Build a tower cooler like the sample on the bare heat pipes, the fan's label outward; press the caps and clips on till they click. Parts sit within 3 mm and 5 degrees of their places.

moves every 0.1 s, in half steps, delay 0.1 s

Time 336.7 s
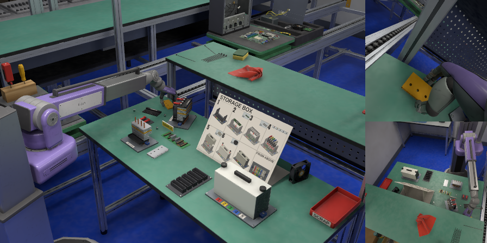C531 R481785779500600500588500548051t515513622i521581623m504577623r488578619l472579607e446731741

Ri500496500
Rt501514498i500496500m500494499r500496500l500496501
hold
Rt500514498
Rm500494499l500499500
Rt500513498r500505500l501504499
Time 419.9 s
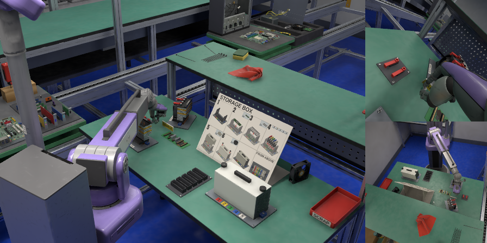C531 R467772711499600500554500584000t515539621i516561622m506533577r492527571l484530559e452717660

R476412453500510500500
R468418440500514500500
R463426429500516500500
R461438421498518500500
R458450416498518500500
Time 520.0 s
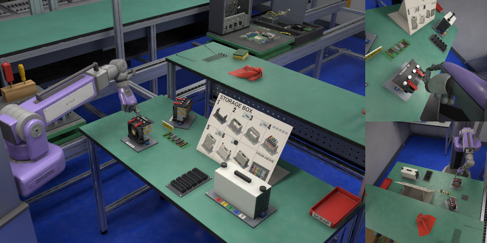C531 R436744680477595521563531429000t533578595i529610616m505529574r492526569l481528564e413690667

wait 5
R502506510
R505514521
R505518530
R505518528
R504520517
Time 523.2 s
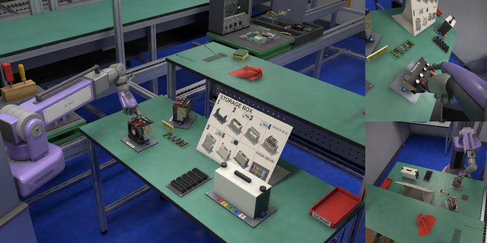C531 R437753687483597517565524428000t533578595i528614614m505529574r492526569l481528564e411698676

R502522500i500487505
R501514498i500486505
R503506497i500486505
R505498497i500486505
R503490497
R501482496
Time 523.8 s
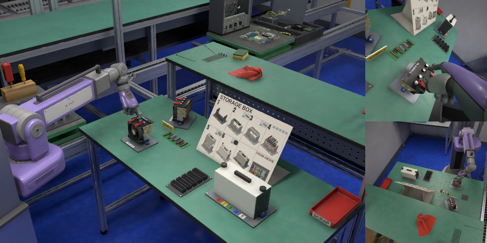C531 R437752686481596518564526428000t533578595i529609616m505529574r492526569l481528564e413696674

R491482506i500492502
R477488522i500505499
R462496539i500509497
R457498542i500509497
R467502533i500507497
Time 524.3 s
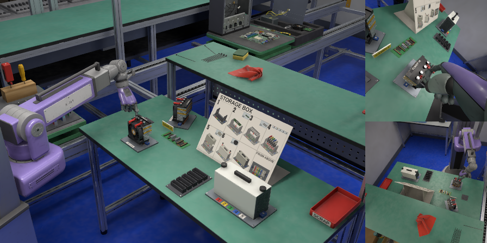C531 R433749691478595521563530429000t533578595i529603619m505529574r492526569l481528564e411694676

R484506517
R497512503
R500512498
R500512498
R498510500
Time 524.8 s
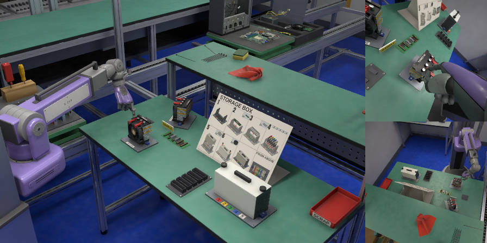C531 R429751695477595521563531429000t533578595i529610616m505529574r492526569l481528564e407695680

R498514500
R496518501
R496522501i500498501
R497524503
R497526503
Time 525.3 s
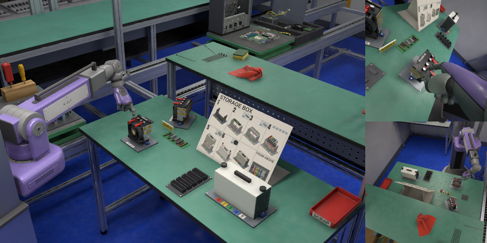C531 R428752696481596519564527428000t533578595i530613614m505529574r492526569l481528564e405697682

R499528502i499495502
R500528500507500511500
Ri499494503
R502526501i499492504
hold
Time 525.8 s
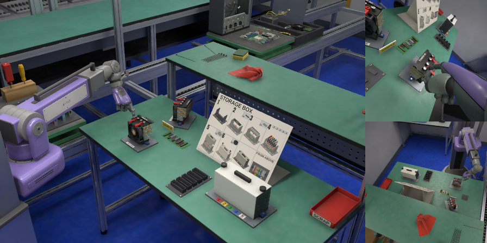C531 R428753696483597518565524428000t533578595i530614613m505529574r492526569l481528564e404698683

Ri499492504
R502526501i499491504
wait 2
Ri499490504
Ri500489505
Ri500488505
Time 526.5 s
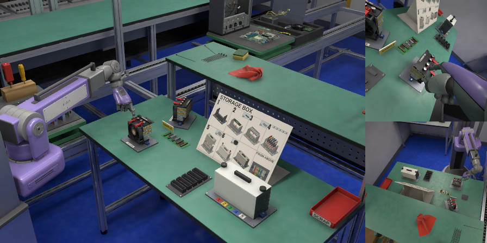C531 R428753696484597517565524428000t533578595i529614614m505529574r492526569l481528564e404698683

R502524501
R504518499
R503510497
R505502495i500489504
R505494495i500489504
R503486495i500489503
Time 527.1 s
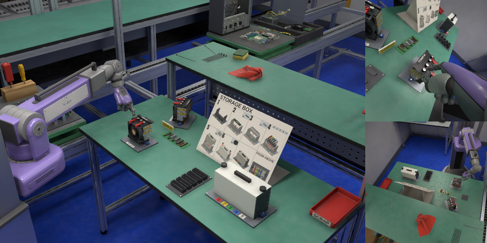C531 R429752696481596519564527428000t533578595i529610616m505529574r492526569l481528564e406697682

R501478496i500491502
R501472496i500498500
R501470498i500506498
R500472498i500510497
R500476498
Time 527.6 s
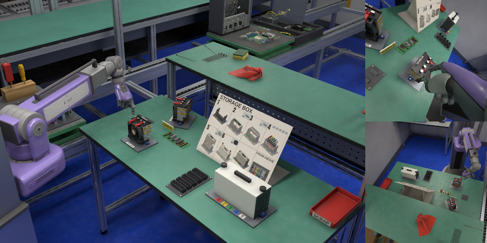C531 R429745695477595521563531429000t533578595i529606617m505529574r492526569l481528564e408690680

hold
R502494500
Ri500501500
hold
hold
Rt501500500i500502499m500500501
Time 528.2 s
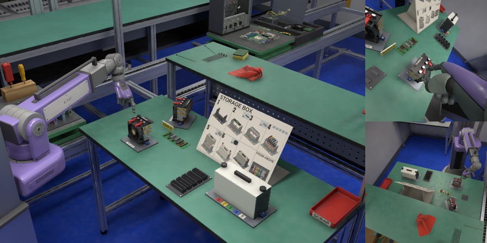C531 R429743695477595521563531429000t533578595i529610616m505529574r492526569l481528564e408689680

Rt510504498i499507496m500504517r499502505l500501502
Rt518512494i499518488m499542547r497521536l497507518
Rt519519487i498521484m499597537r492569548l488534537
Rt513520481i499520483m499606506r492603519l480573526
Rt505514484m500576477r494591486l483577501
R500498498t500508490i500506493l490553483
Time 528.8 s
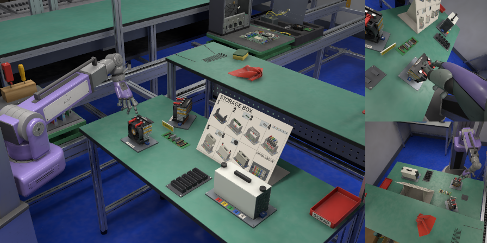C531 R429743695477595521563531429019t557599580i527636597m504630614r483612614l465581603e408689680

Rt498504496m500511490l498523483
Rt499501500m500504495r500504495l500509491
R502502491497500497500r500502497
R508510482492498492500r500501499l500502498
R513516472486496487500m500501499
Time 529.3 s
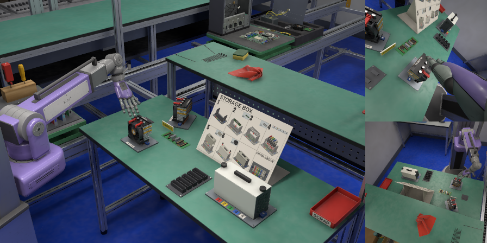C531 R429743695478595521564530429026t556604574i527640592m504650597r482641593l461619582e407689680

R518520465483494482500m500499500
R519524460480494478500
R520524458480494478500r500501499
R518524458480492478500
R518526458480492476500
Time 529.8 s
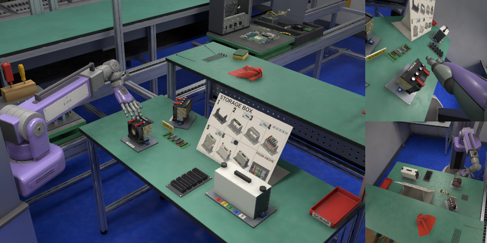C531 R434749686492600505570510429026t556604574i527640592m504649597r482642593l460620581e404697678

R518526458480494476500m500500501
R520526458481494476500
R520526458481494476500m500501500
R518526458481494476500
R518526458481494476500
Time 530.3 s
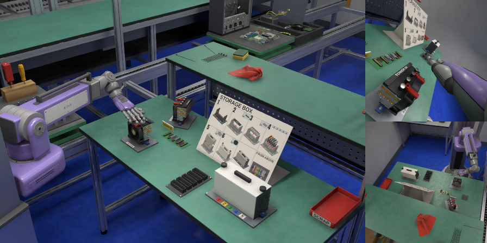C531 R439756675512599488573483434026t556604574i527640592m504649597r482642592l460620581e399709674

R518526458481492476500
R517524461484492477500m500501499
R516522465485494481500
R513518472488496485500
R509514479493498487500
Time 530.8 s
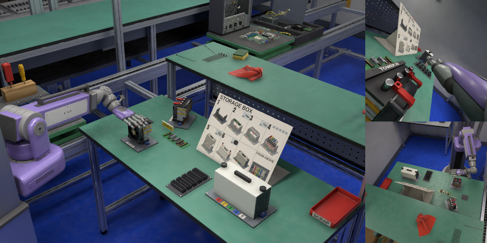C531 R444762664533591473571458444026t556604574i527640592m504651596r482642592l460620581e395724668

R505506486496498493500
R502502493
hold
hold
hold
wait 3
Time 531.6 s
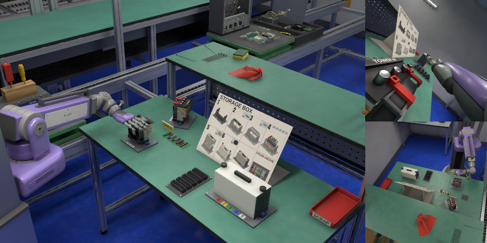C531 R445764662537588471570453446026t556604574i527640592m504651596r482642592l460620581e394726666

hold
R496480501
R488462503
R469456508
R450462515
R437466518
